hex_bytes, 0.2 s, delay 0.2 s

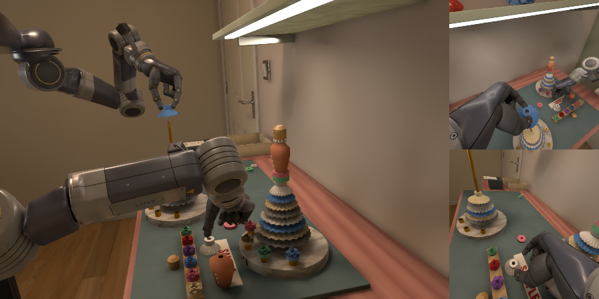R -43 331 594, -36 91 22, 52 0 85, 20, tips 15 22 124, 15 71 125, 6 43 74, -10 40 66, -22 39 59. L -154 96 810, 2 87 -49, -100 0 -3, 8, tips 15 -31 124, 16 -62 125, 7 -45 63, -10 -42 56, -22 -42 51. Base. Camera 1245, -2 27 96, 100 7 0

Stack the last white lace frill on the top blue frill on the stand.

800800800800800800CA7800800800800800800800800800800800800800800800800800800800800800FFF800800800800800800800800800800800800800800800800800800
